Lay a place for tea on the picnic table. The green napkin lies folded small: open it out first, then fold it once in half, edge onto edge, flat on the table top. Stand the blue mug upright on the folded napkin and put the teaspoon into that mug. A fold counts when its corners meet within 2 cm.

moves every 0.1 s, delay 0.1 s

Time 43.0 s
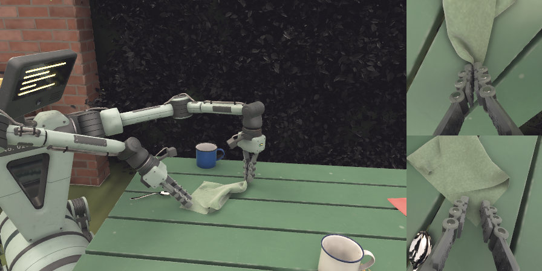C522 R489636451566574510515500401022e387560393 L543632483500600500435500576002e481586540

R493503489500490500500 L495499505500502500500
R494503490500490501500 L495502505500502501500
R495503490499491501500 L496504505
R495503492499492501500 L497505504500501500500
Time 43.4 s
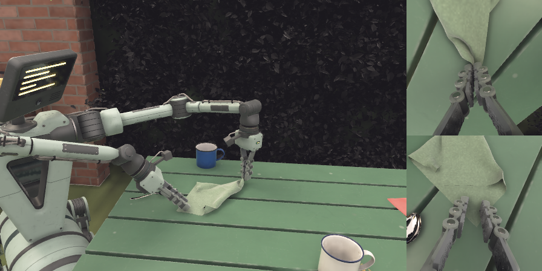C522 R486636447564574520529500404022e383562385 L541632486500600500437500577002e479587543

R495503493500493501500 L497505503500501500500
R497503495500495501500 L498504502
R498503496499497501500 L499503501500501500500
hold
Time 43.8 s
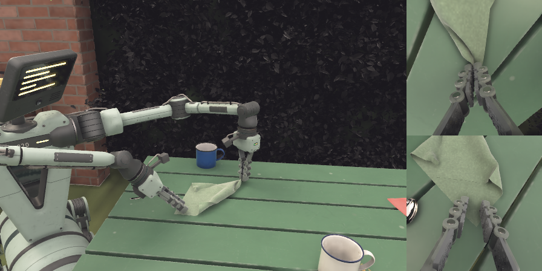C522 R485636444562574525537500407022e381565382 L539634487500600500437500578002e479588544

L500501500
hold
hold
R498503502
R495503505500502501500
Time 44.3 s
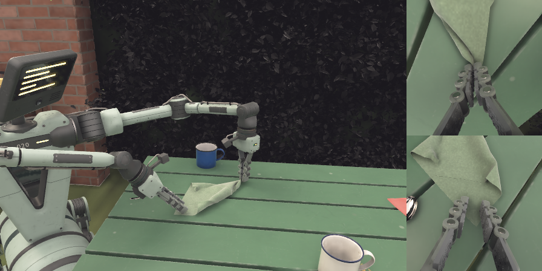C522 R485636444562574526538500408022e380565381 L539634487500600500438500578002e479588545

R492503510500504501500
R490503514499504500500
R489503515499504500500
R489503514500505501500
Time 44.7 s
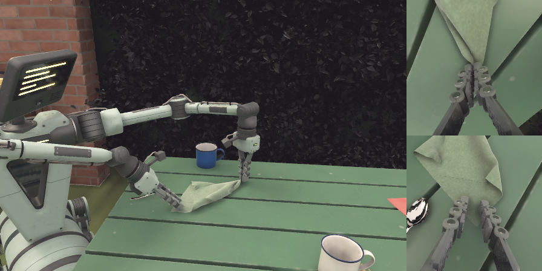C522 R481636449564574522533500405022e381560385 L539634487500600500438500578002e479588545

R491503512500504501500
R493503509500502501500
R496503505500501501500
hold
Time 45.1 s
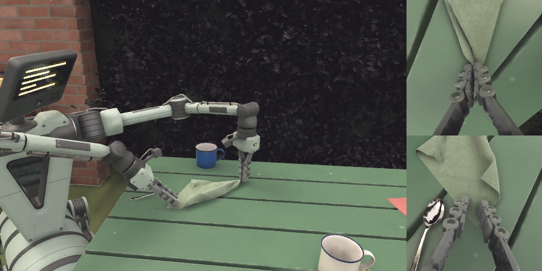C522 R478636453564574519528500404022e382558387 L539634487500600500438500578002e479588545

hold
hold
L500500500500500500520
hold
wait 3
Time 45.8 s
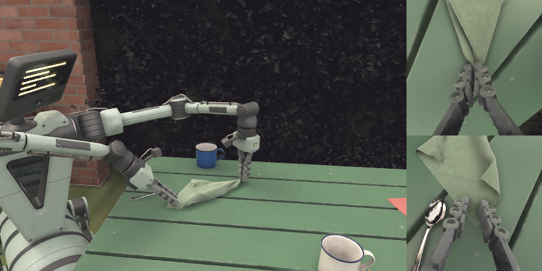C522 R478636453564574519528500404022e382558387 L539634487500600500438500578009e479588545

hold
hold
hold
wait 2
L499484500
